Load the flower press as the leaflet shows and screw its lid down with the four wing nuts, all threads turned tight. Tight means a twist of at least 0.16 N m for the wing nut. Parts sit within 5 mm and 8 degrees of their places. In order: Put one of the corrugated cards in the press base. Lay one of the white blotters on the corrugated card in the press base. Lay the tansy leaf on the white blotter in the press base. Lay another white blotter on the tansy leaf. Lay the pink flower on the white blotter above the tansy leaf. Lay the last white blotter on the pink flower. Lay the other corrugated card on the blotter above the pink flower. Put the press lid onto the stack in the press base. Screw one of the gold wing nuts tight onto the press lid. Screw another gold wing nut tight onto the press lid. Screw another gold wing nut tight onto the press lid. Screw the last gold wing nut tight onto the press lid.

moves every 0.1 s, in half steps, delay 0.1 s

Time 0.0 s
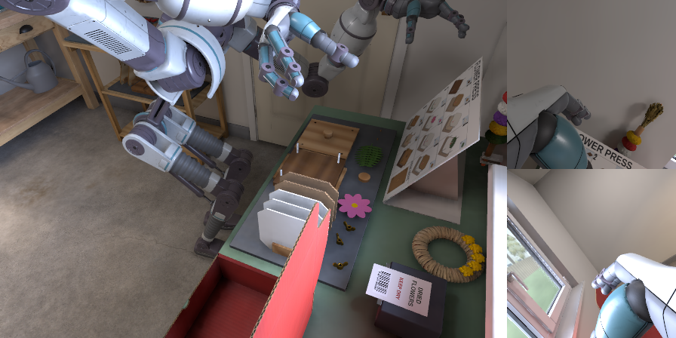C542 R522561381560535428426489434119t521486652i530630654m506630655e410519401 L621597496504539408401514502119t521513652i530370654m506370654e554679591

hold
B499499499
B495495497
B489490494
B483485491
B478480488
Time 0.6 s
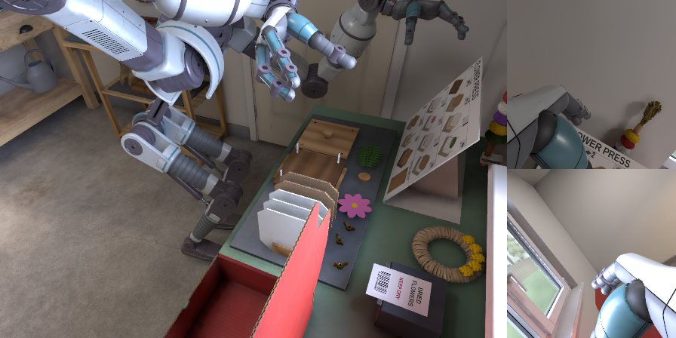C542 R519562379559535427425489434119t521486652i530630654m506630655e407519400 L619597493503539408401514502119t521513652i530370654m506370654e552679589

B474476485
B469472483
B465469481
B462466479
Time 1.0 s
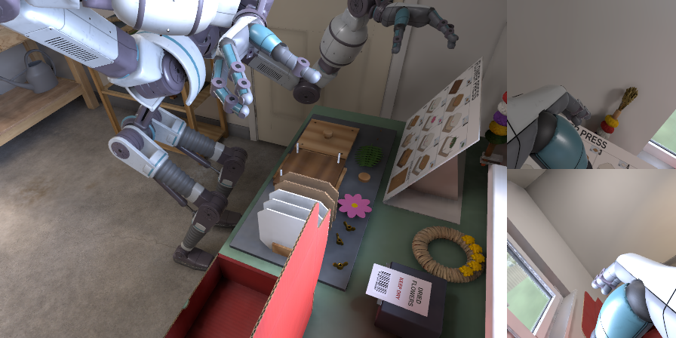C542 R500562368556535425423489437119t521486652i530630654m506630655e390519394 L605597479500539408401514506119t521513652i530370654m506370654e542679577

B460464477
B458462476
B456461476
B456461476
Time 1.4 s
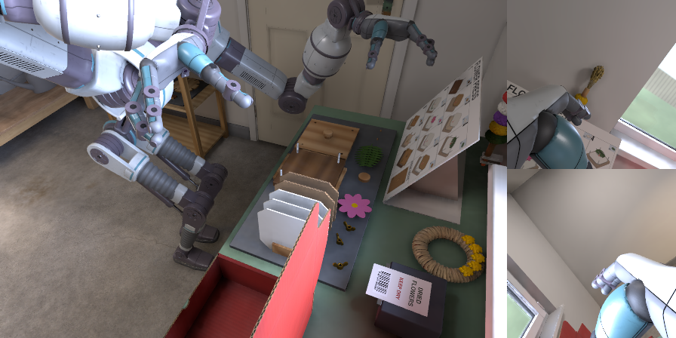C542 R471562353551535422419489442119t521486652i530630654m506630655e362519386 L582597457494539408402514512119t521513652i530370654m506370654e525679559

B456461476
B458462476
B459464477
B462466479
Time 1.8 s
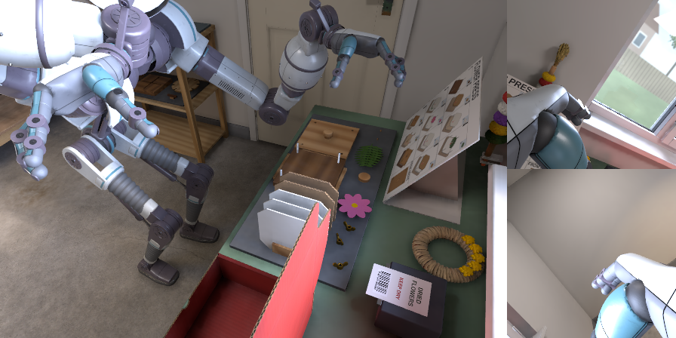C542 R437561339546535418415489448119t521486652i530630654m506630655e331520379 L555597435488539409403514519119t521513652i530370654m506370654e506679540

B465469481
B469472483
B474476485
B479480488
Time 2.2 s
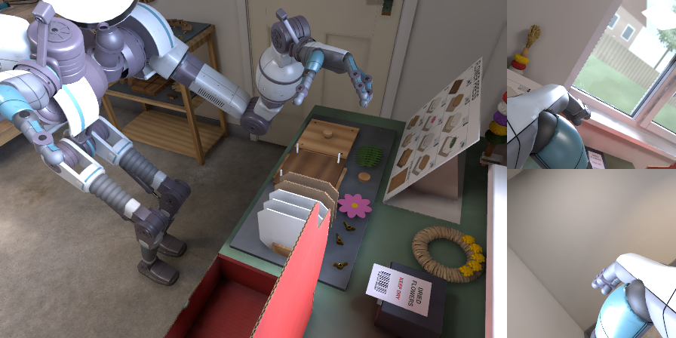C542 R409562329542535416413490452119t521486652i530630654m506630655e305520375 L532597418483539410404514524119t521513652i530370654m506370654e489679527

B484485491
B489490494
B494495496
hold
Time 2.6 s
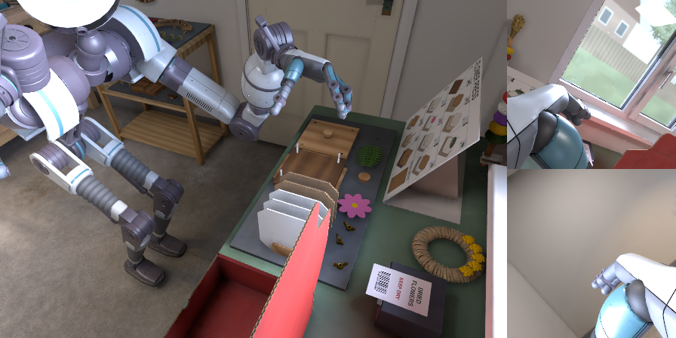C542 R395562325539535415411490455119t521486652i530630654m506630655e292520373 L521597410481540410405514527119t521513652i530370654m506370654e480679520

hold
hold
hold
hold
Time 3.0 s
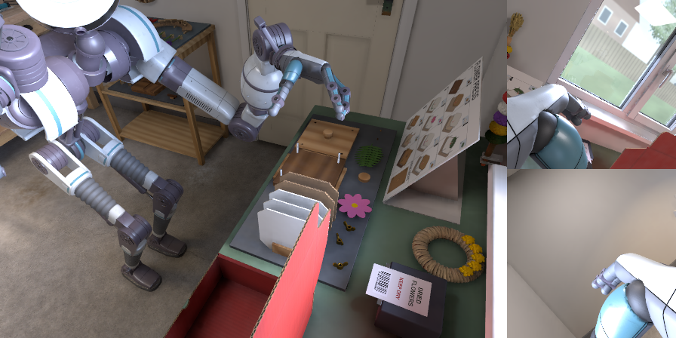C542 R394562325539535415411489455119t521486652i530630654m506630655e292519374 L520597410480539410405514527119t521513652i530370654m506370654e480679519

hold
hold
hold
E504500
E522500
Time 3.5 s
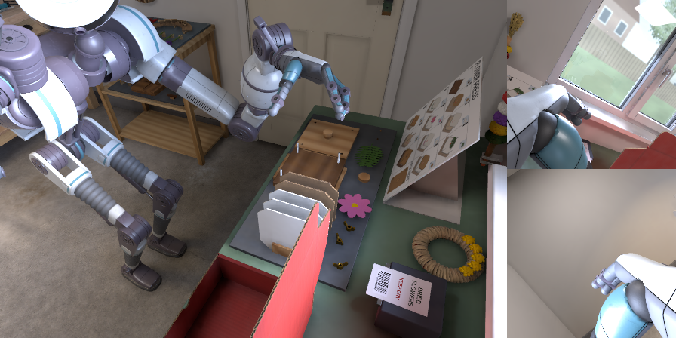C542 R394561325539535415411489455119t521486652i530630654m506630655e292519374 L520597410480539410405514527119t521513652i530370654m506370654e480679519

E553500
E588500
E619500
E636500
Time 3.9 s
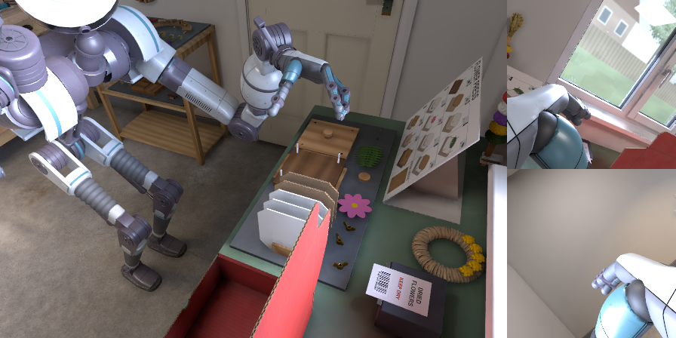C542 R394561325539535415411489455119t521486652i530630654m506630655e292519374 L520597410480539410405514527119t521513652i530370654m506370654e480679519

E638500
E622500
E593500
hold
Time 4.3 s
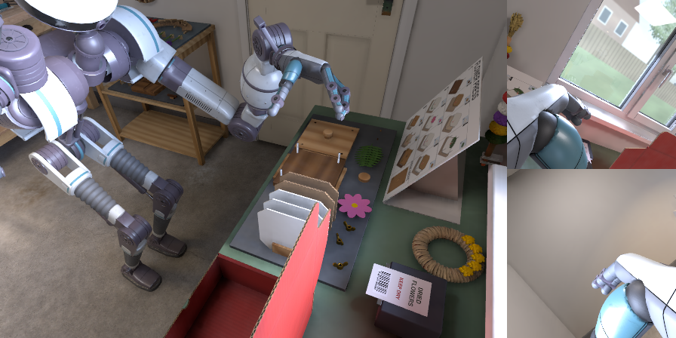C542 R394561325539535415411489455119t521486652i530630654m506630655e292519374 L520597410480539410405514527119t521513652i530370654m506370654e480679519

hold
hold
hold
hold
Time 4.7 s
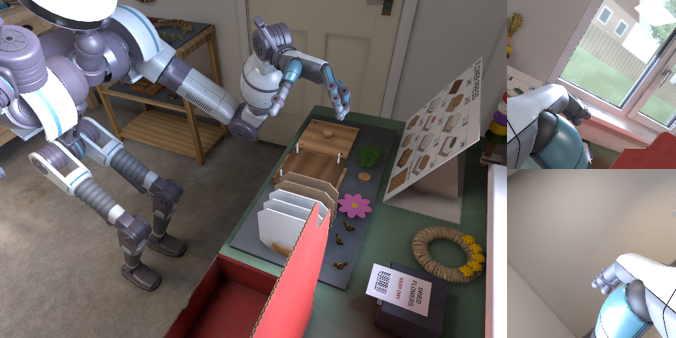C542 R394561325539535415411489455119t521486652i530630654m506630655e292519374 L520597410480539410405514527119t521513652i530370654m506370654e480679519

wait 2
R483494489506502500500t500502501i500498501m500498500 L510502488508504499500t500498501i500502501m500502500
R465490475515504501500t500505501i500494501m500494500 L520506475516510498500t500495501i500506501m500506500
R436486456530506499500t500509501i500491501m500491500e424524531 L529508459529518493500t500491501i500509501m500509500
R415486441540506499500t500510501i500490500m500489500e409526548 L533512453536524488500t500490501i500510500m500511500
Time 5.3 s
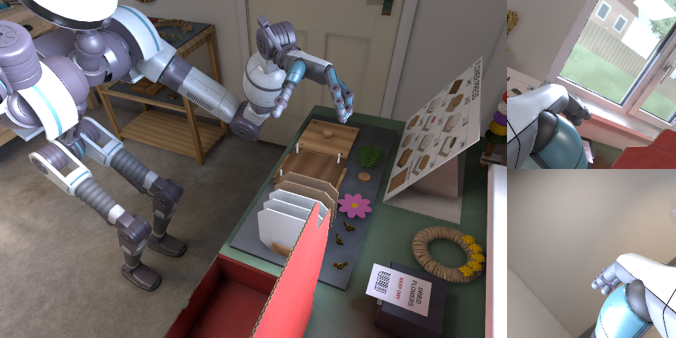C542 R391561323538539416411491456118t521489653i530627654m506628654e287522374 L522598408478544413406513531119t522511653i530373654m506372654e483676519

R404490439549502498500t500511500i500490500m500489500 L536510454543528484500t500489500i500510500m500511500
R405504442554494496500t500511500i500490500m500489500 L532514460543532479500t500489500i500510500m500511500
R420520447557486491500t500511500i500490500m500489500 L525514465543534473500t500489500i500510500m500511500
R437530453556480489500t500511500i500489500m500489500 L516516470540536470500t500489500i500511500m500511500
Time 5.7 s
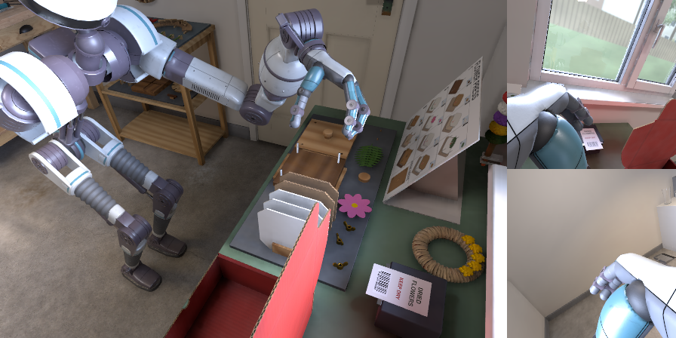C542 R374560312538563432410507456092t522502653i530614655m506615654e268532380 L528601400469568434415511552092t522498653i530386655m506386654e493657515

R457536465553474488500t500511500i500489500m500489500 L510512477536536465500t500489500i500511500m500511500
R474540476548468486500t500510500i500489500m500489500 L506510483530536461500t500490500i500511500m500511500
R489542483546466485500t500510500i500489500m500488500 L501508485525538458500t500490500i500511500m500512500
R502544489543462483500t500509500i500495500m500495500 L497506486520538458500t500491500i500505500m500505500
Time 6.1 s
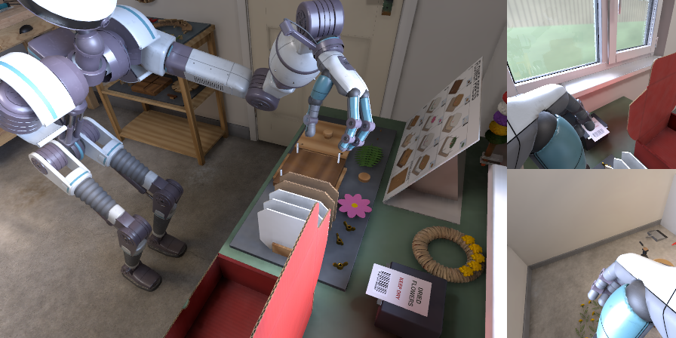C542 R365568306554578467421533448065t522515653i530600655m506601655e256551376 L531605396474589462434513574065t522485653i530400655m506399655e499641512

R515542494540460480500t500507500i500495500m500495500 L495504487516540457500t500493500i500505500m500505500
R528542500539458479500t500502500i500497500m500497500 L496504489511542457500t500498500i500503500m500503500
R538538505536458477500t500498500i500499500m500499500 L493508494506546459500t500502500i500501500m500501500
R547538510534458478500t500504499i500496499m500498499 L493512498501548463500t500496499i500504499m500502499
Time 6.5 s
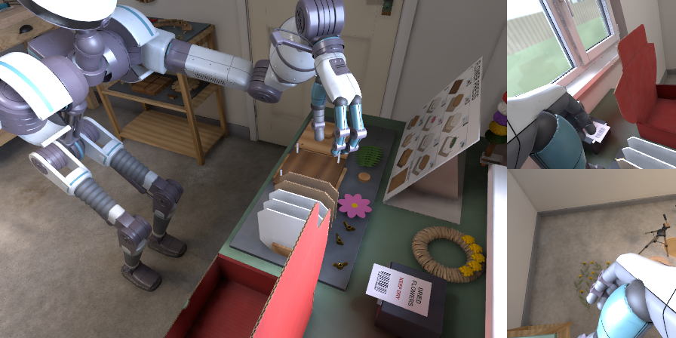C542 R368576307568573507443558442049t522523653i530593655m506593655e254566369 L531606394494597478462518591049t522477653i530407655m506407654e501634510

R557536515534458476500t499500500i500499500m500499500 L489520504497550469500t499500500i500501500m500501500
R565534520535456474500t500501500i500498500m500499500 L487528509494552472500t500498500i500502500m500501500
R575532523535458474500t500506500i500496500m500497500 L484542515490556478500t500493499i500504499m500503500
R582532529535458474500t500501500i500501500m500499500 L482554520485558484500t500499500i500499500m500501500
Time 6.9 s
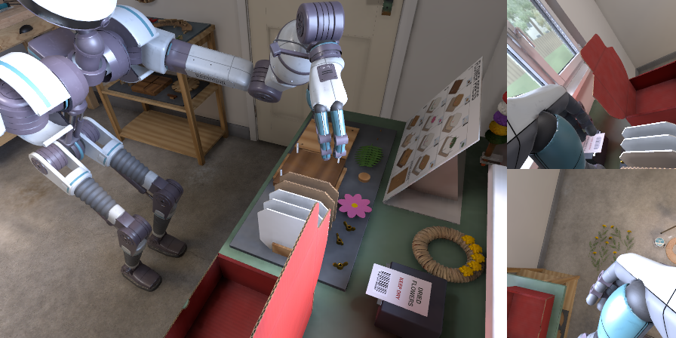C542 R379582311571555544472580446047t521524653i530591655m506592654e259578359 L529610394510597476501524597047t521476653i530409655m506408654e501636513

R593532535537460473500 L479566529480556493500m500500501
R599532541540464472500i500503500m500501500 L478572536477552500500i500497501m500499501
R610534546543468473500 L479566536478540504500m500499500
R617534554546470474500 L483550528483528506500
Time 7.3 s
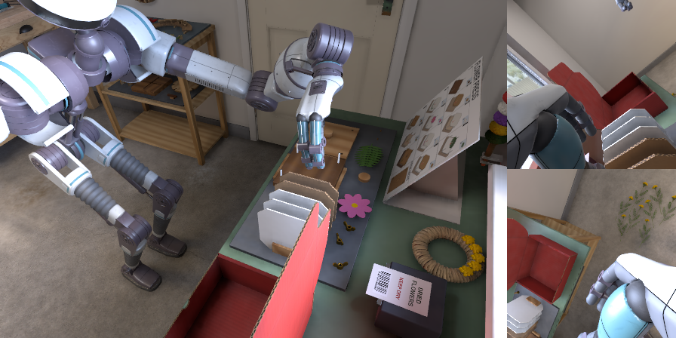C542 R397587319562526574502594465045t521525653i530591655m506591654e271588347 L525621399506592461539534586045t521474653i530409655m506409655e498650519

R620534555547474478500 L489528517491516505500
R614534557545480483500
R593528548536486488500
R565520535527492492500
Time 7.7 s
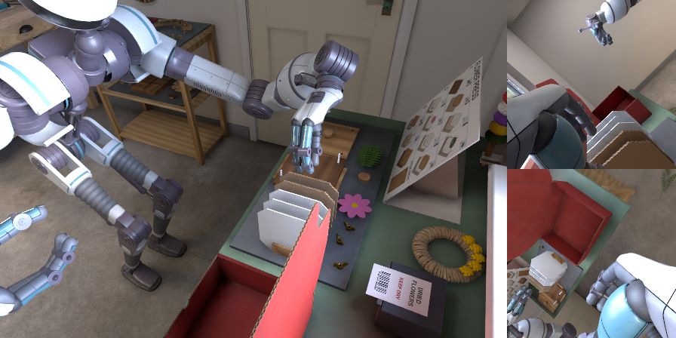C542 R419592331548492587521598498046t521525653i530591655m506591654e287598336 L522628402498588453549542577046t521475653i530409655m506409654e494658521

R533510519
R512504508506500498500
hold
hold
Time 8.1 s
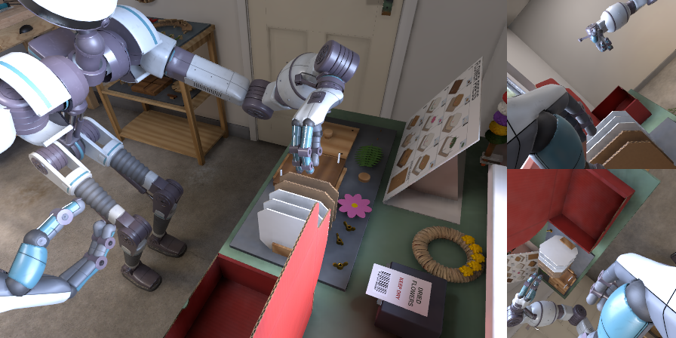C542 R428594336544479587524596511046t521525653i530591655m506591654e294602333 L522628402498589454549541577046t521475653i530409655m506409654e494657521

hold
Lt500487500
Lt499483500
Lt500483499
Lt502482498
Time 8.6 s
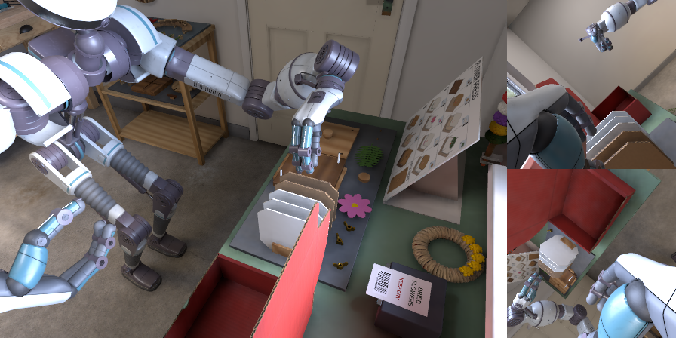C542 R428594336544479587524596511046t521525653i530591655m506591654e294602333 L522628403498589454549541577037t521466653i530409655m506409654e494657521

Lt503481496
Lt503484497
hold
hold
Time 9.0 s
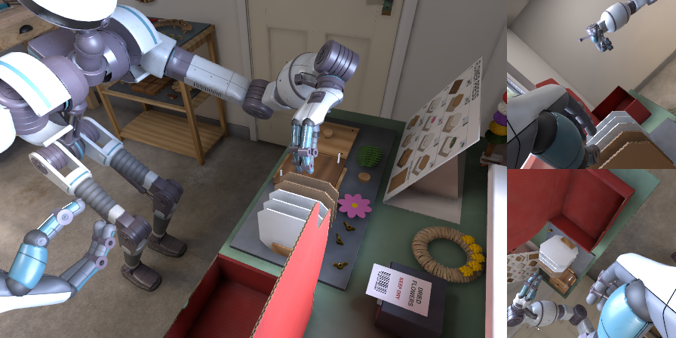C542 R428594336544479587524596511046t521525653i530591655m506591654e294602333 L522628403498589454549541577016t523444650i530409655m506409654e494657521

Lt500499499
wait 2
L505524507
L508544514
R500500500 L510558515
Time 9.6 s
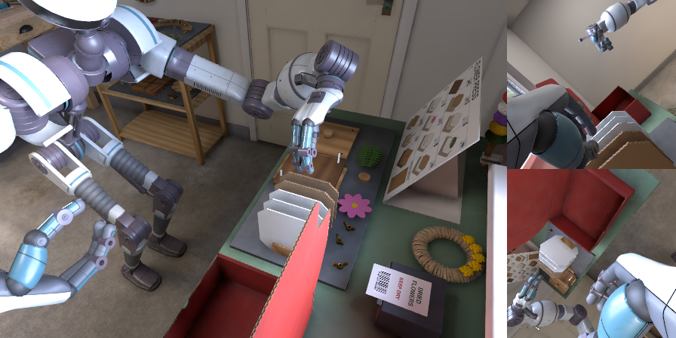C542 R428594336544479587524596511046t521525653i530591655m506591654e294602333 L522629403498589454549541577012t524441649i530409655m506409654e494658522

L506550510
L504546505
L501538502
L500524500
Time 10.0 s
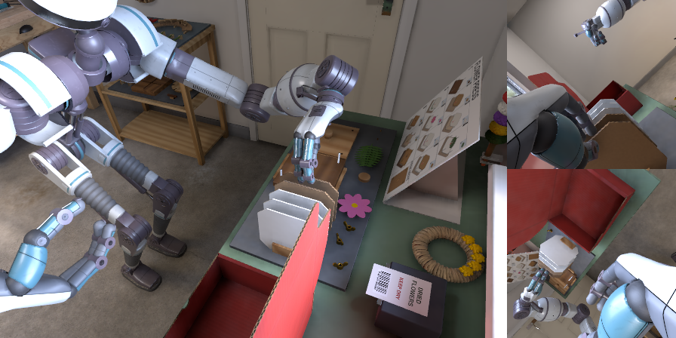C542 R428594336544479587524596511046t521525653i530591655m506591654e294602333 L524640405498589454549541577012t524441649i530409655m506409654e491664525

hold
hold
hold
Lt503487493i500506500m500506500
hold
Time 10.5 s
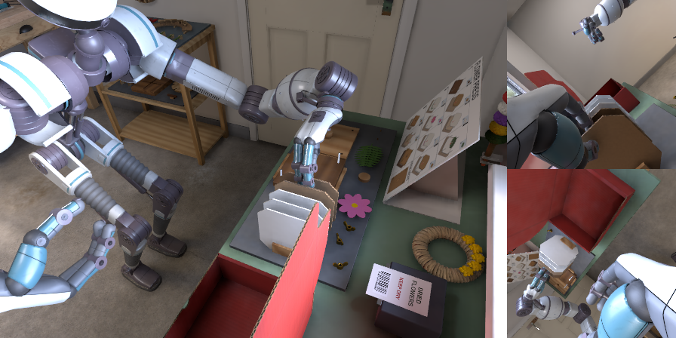C542 R428594336544479587524596511046t521525653i530591655m506591654e294602333 L524643405498589454549541577012t524441649i530409655m506409654e491665526

Li500506500m500506500
Lt501493496i500506500m500506500
Lt502490495i501506500
Lt502488493i501507500m499506500
Li501508499m499507499
Lt501488494m499508498
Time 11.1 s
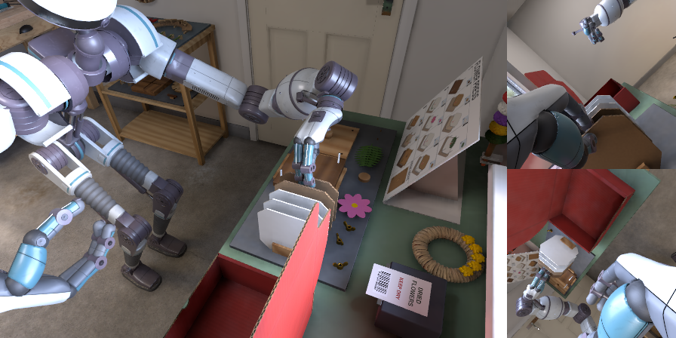C542 R428594336544479587524596511046t521525653i530591655m506591654e294602333 L524643405498589454549541577000t527430644i531414656m505414656e491665526

Lm500510496
Lt500490495
hold
Lt501497497
Lt501496497
L500492500t501494496
L500474500t501491495m501508497
L500452500t501488494m501506498
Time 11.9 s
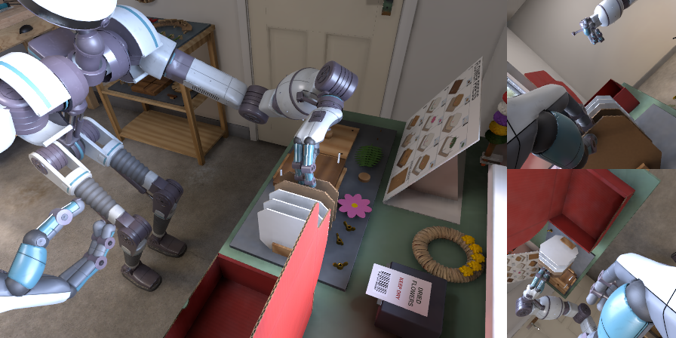C542 R428594336544479587524596511046t521525653i530591655m506591654e294602333 L524642405498589454549541577000t526432644i531416656m505416655e491665526

L500436500
L498422505500504496500
L496408512502508489500
L492418523507518478500
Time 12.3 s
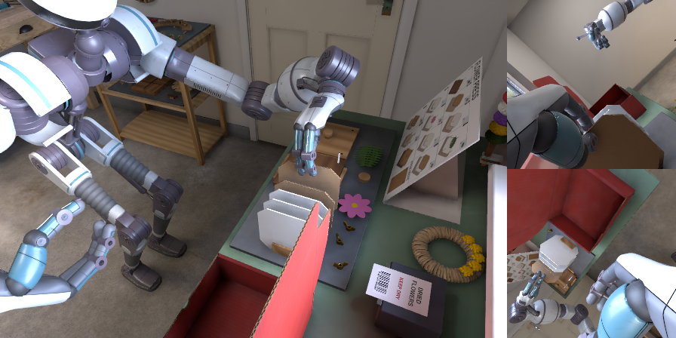C542 R428594336544479587524596511046t521525653i530591655m506591654e294602333 L524631405498589454550541576000t527430644i531414656m505416655e494659523

L485448534511528468500
L482480543515534460500
L481494546515536456500
L481500546515538456500
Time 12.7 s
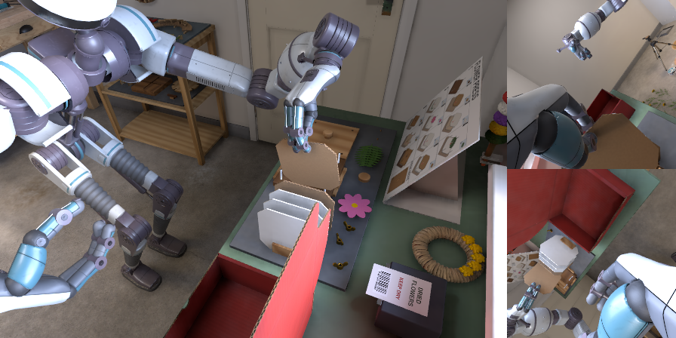C542 R428594335544479587524596511046t521525653i530591655m506591654e294602333 L522619412509591459569524568000t527430644i531414656m505416655e499647523

L481500546515540456500
L481504546516538457500e519454538
L482508548516538457500e521444554
L484514549516538457500e520442563
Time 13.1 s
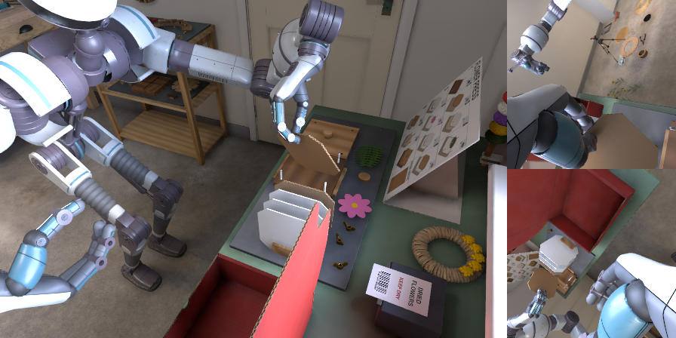C542 R428594335544479587524596511046t521525653i530591655m506591654e294602333 L518619421528589463587493548000t527430644i531414656m505416655e502640528

L486520548516538457500e514446565
L489530545516536457500e511452567
L492538546514536458500e506456566
L494550545514538458500e501476564
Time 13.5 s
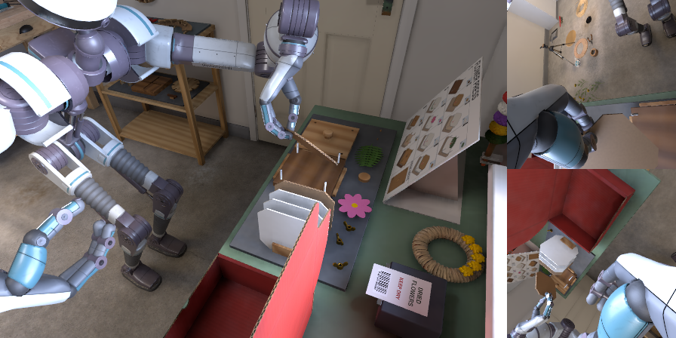C542 R428594336544479587524596511046t521525653i530591655m506591654e294602333 L517623431545581463589461522000t527430644i531414656m505416655e506629542

L498556546516538457500
L498564546516538457500
L500568545516536457500
L501568542514536458500
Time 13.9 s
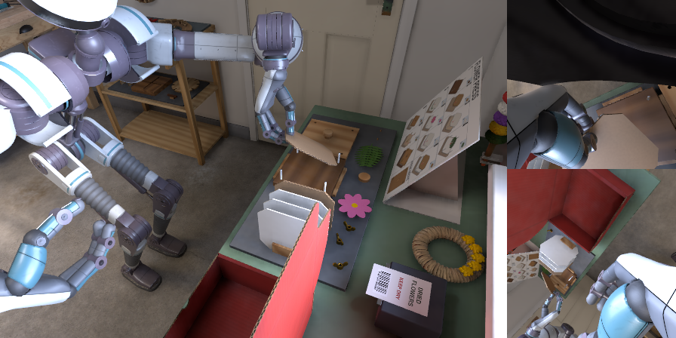C542 R428594336544479587524596511046t521525653i530591655m506591654e294602333 L516633439558569457575434495000t527430644i531414656m505416655e505627554

L501564542513534461500
L501554536511530468500
L499542526510522475500
L501524515507512484500
